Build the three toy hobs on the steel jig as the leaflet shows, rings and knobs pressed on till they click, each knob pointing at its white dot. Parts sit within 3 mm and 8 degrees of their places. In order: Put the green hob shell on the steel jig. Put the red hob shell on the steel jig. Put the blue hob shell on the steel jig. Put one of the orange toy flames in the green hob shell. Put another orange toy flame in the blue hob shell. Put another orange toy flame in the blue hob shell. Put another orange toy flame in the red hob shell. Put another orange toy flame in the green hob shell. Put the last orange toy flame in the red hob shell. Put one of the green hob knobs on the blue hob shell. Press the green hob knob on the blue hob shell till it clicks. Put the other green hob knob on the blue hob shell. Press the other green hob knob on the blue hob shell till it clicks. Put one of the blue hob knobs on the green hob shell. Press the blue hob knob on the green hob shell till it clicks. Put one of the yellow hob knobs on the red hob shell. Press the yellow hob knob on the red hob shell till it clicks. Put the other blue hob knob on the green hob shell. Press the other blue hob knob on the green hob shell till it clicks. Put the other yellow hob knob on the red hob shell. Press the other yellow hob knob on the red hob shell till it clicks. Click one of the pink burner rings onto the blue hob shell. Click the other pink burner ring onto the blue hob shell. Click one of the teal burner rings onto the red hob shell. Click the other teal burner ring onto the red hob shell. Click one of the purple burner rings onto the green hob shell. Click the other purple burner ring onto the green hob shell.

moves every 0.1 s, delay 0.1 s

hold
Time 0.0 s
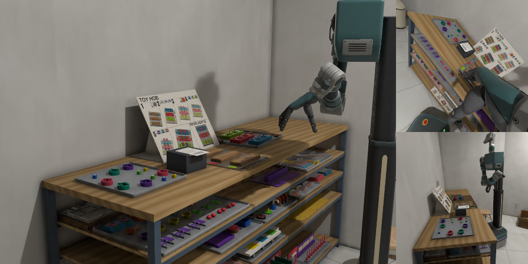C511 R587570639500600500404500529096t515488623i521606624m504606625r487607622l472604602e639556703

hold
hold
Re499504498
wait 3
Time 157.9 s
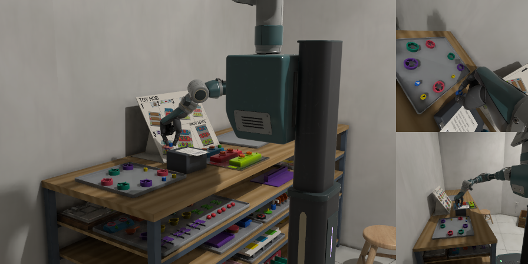C511 R473585653499600500402499522004t515532624i516559626m507544567r490541559l478540554e575530661

R552499513
R551500513
R551500514499499500500
R552500514499498500500
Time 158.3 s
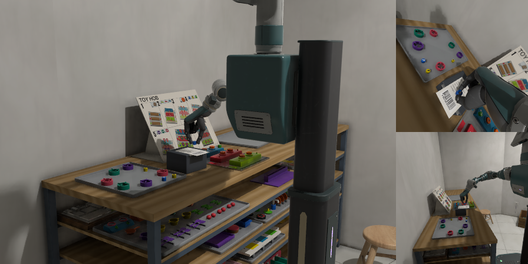C511 R495585659500600501402500520004t515532624i516559626m507544567r490541559l478540554e598525656

R552502514500498500500
R551505514
R550511513500498499500
R548517513e526490478
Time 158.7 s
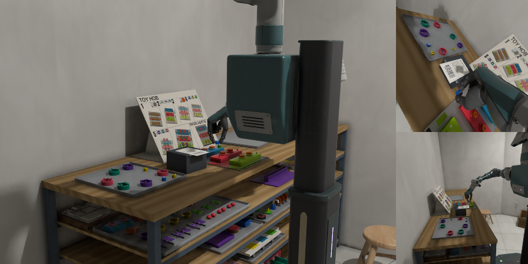C511 R517586666499600501402499518004t515532624i516559626m507544567r490541559l478540554e617518645

R543523512500499500500e519494482
R537527510500499500500
R526527506
R514523502
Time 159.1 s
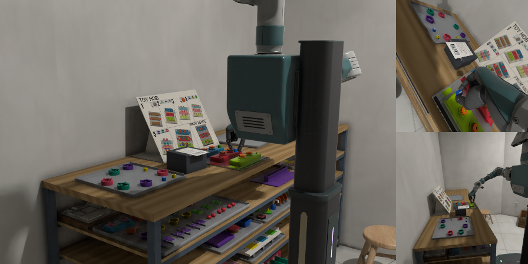C511 R535597671500600500401500516004t515532624i516559626m507544567r490541559l478540554e626515637

R505514500500499500500
hold
hold
R499499498
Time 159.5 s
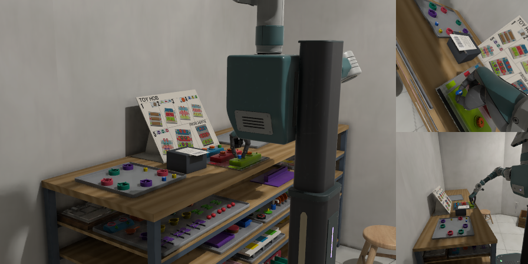C511 R537602672500600500401500515004t515532624i516559626m507544567r490541559l478540554e625515637

Rt502507499r500501499l500500499
hold
hold
R499500499500499500500
R498500499500497500500
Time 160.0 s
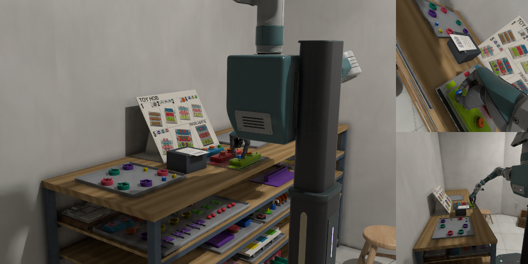C511 R537602672500600500401500515004t516532625i516559626m507544567r490542558l478540553e625515638

R499501499
R500503499
R500504499t499507498
R500503499
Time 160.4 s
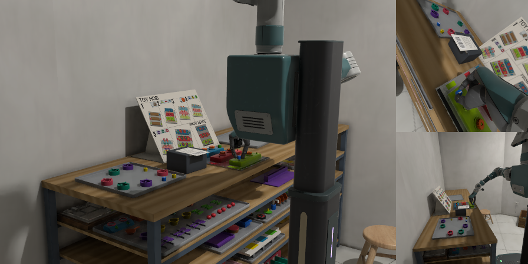C511 R537603672500600500401500512004t516532625i516559626m507544567r490542558l478540553e625515638

R500503498
R499502498
R499501498
hold
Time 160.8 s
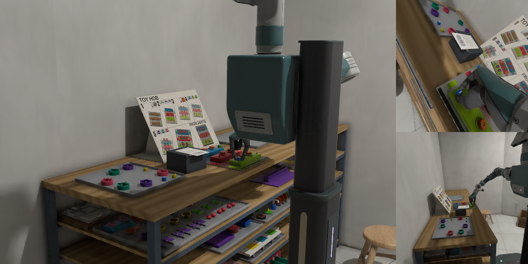C511 R537604672500600500401500513004t515533625i516559626m507544567r490542558l478540553e624515639

hold
hold
Rt501503499i501496499
Rt501500500i500499500
Rt500499500i500501500
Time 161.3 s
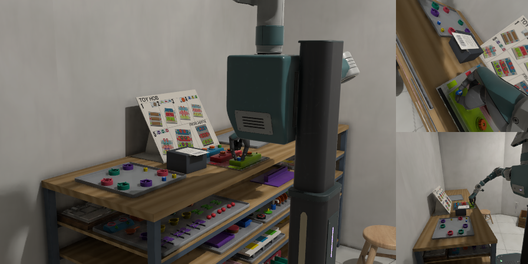C511 R537605672500600500401500513005t515532625i516559626m507544567r490542558l478540553e624515639

Rt500499500i500502500
Rt500498500i500503500
Rt500497500
Rt500495500i499507500m500500502r500500502l500500502
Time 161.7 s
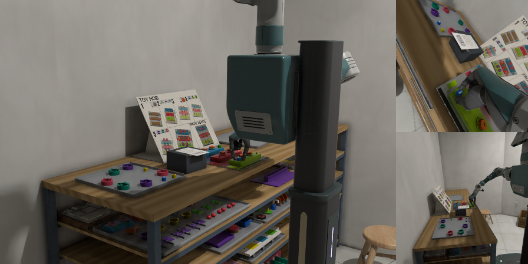C511 R537605672500600500401500513008t515530625i516562626m507544567r490542558l478540553e624515639

Rm500499505r500499505l501498503
Rt500498499l501498503
Ri500501500m500499504r500499505l501499503
Rm500500502r500500502
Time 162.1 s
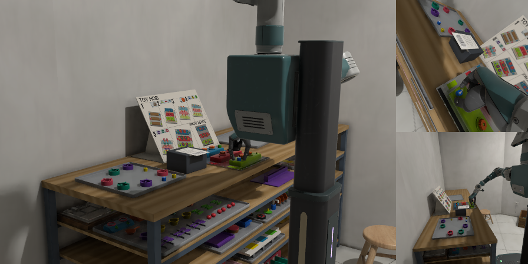C511 R537605672500600500401500513015t515526624i515568626m507543571r490541563l479538557e624515639

Rm500500502r500500502
Rl500500501
Rl500500501
hold
Rl500501501
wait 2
R500495499
R500488499
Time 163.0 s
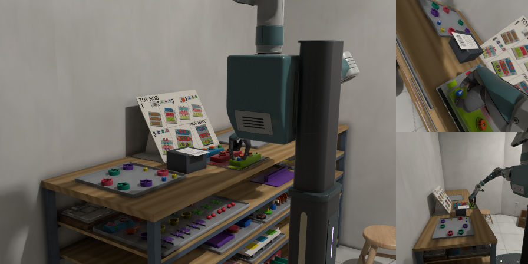C511 R537605672500600500401500513015t515526624i515568626m507543574r490540566l479539560e624515639

R503486499
R509491498
R513496498
R513499499
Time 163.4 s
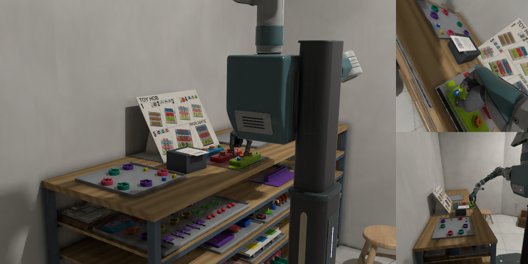C511 R538600672500600500401500513015t515526624i515568626m507543574r490540566l479539560e626514636

R509501499
R504504499
R501507499
R500511499
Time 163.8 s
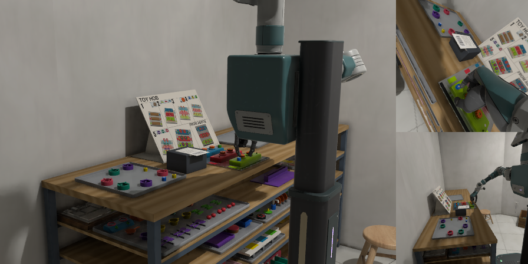C511 R543601672500600500401500513015t515526624i515568626m507543574r490540566l479539560e628513634

R501514498
R502518498
R503519498
R504519498i499505501
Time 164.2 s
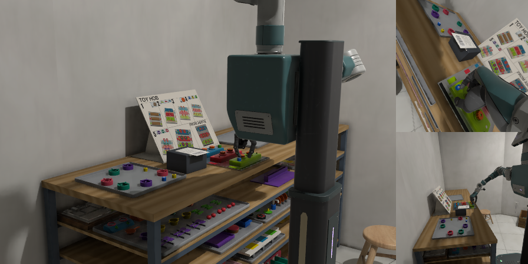C511 R541602672497600501401497513012t515526624i516564624m507543574r490540566l479539560e627514635

R504514498i499506502
R504506498i499507502
R504498498i499508503
R502491498
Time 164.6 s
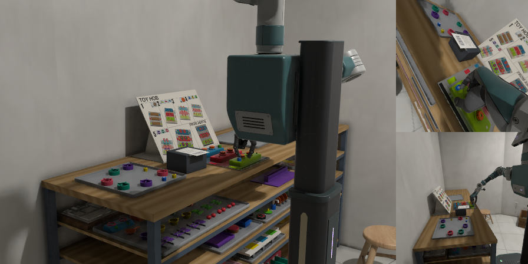C511 R542602672497600501401497513013t515526624i515565624m507543574r490540566l479539560e628514635

R499488498
Ri500498500
R499497498i500497499
Ri500497499
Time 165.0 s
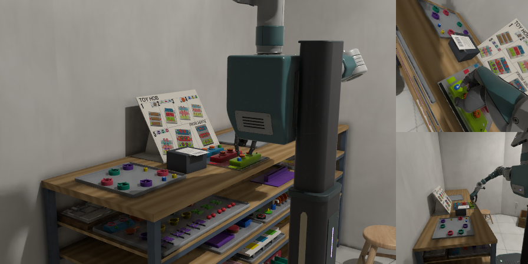C511 R543599672500600500401500513016t515526624i515571626m507543574r490540566l479539560e629513634

hold
R496494498i500499500
R489486497500501500500
R476480495500505500500
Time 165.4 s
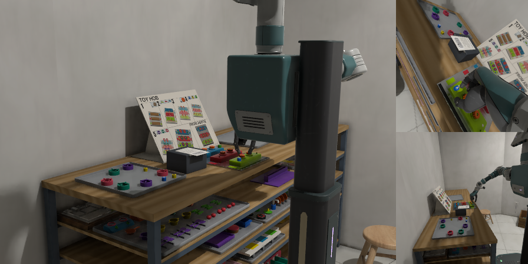C511 R542597672500600500401500513015t515526624i515568626m507543574r490540566l479539560e629512634

R463478493500509500500
R454478491500512499500
R450481490501514499500
R448485490501514500500
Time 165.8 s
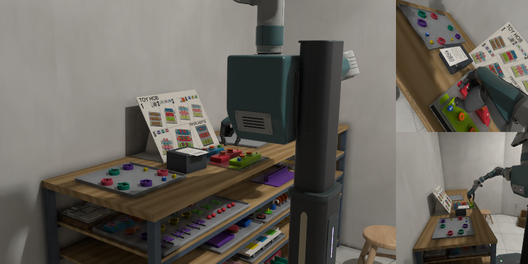C511 R526588669501600500403501526015t515526624i515568626m507543574r490540566l479539560e624514638

R448489490500514501500
R448494490500514501500
R447497489501514500500
R447499489501514500500e447518525
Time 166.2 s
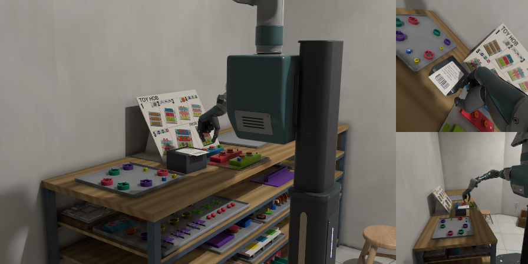C511 R503585665500600500411500545015t515526624i515568626m507543574r490540566l479539560e610522650

R447499489500514500500e443515521
R447499490501514500500e441514517
R448501489501514500500e439515512
R448500489501514500500e438514507
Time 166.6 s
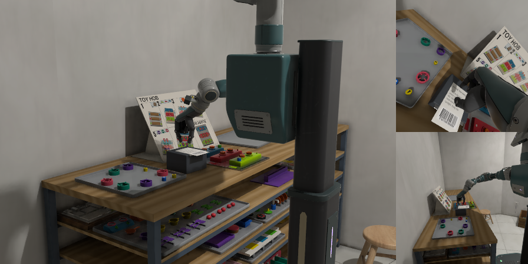C511 R480584661500600500422500563015t515526624i515568626m507543574r490540566l479539560e585529660

R448501489501514500500e438512502
R449505490501514500500e439512497
R451512490501513500500e440514491
R457522491501513500500e449515488
